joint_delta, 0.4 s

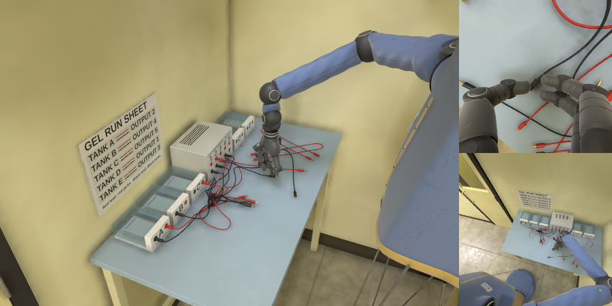R joints 71 55 -96 102 -71 -15 168, 672 -374 39, 0 0 -100, 85 -53 0, 16, tips 0 -20 158, 15 18 160, -15 19 160. Torso joints 905. Base. Camera 136 843 1016, 43 -71 -55, -86 -51 -2

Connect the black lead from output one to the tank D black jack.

R488502499488513492499516t500492500i500508500m500508500 B500500500
